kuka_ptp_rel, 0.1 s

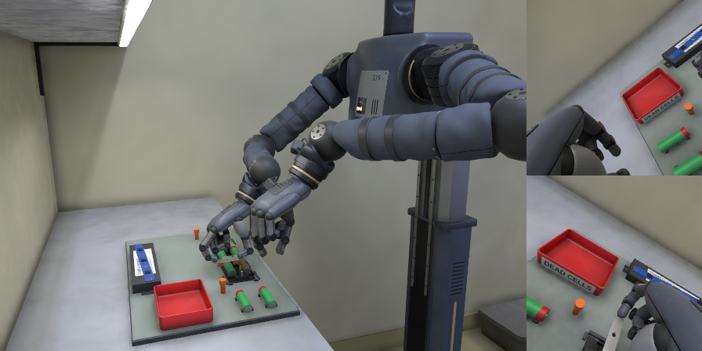R joints 48 15 -79 98 15 -77 84, 501 41 56, 0 18 -98, 100 0 0, 28, tips 16 18 107, 16 77 108, 6 44 65, -10 41 58, -22 41 52. L joints 64 67 -85 130 35 -67 73, 462 225 154, 0 0 -100, -100 1 0, 7, tips 15 -31 124, 16 -62 125, 6 -43 74, -10 -40 66, -21 -39 60. Torso joints 794. Base. Camera 716 955 477, -30 -92 -23, -95 31 -1

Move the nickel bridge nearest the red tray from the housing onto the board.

R: PTP_REL {A1 0.91, A2 -0.72, A3 0.31, A4 -3.71, A5 0.78, A6 2.84, A7 -1.20}
R: GRIP(12.5)
L: PTP_REL {A1 -0.01, A2 0.06, A3 0.00, A4 0.10, A5 -0.03, A6 -0.02, A7 0.04}
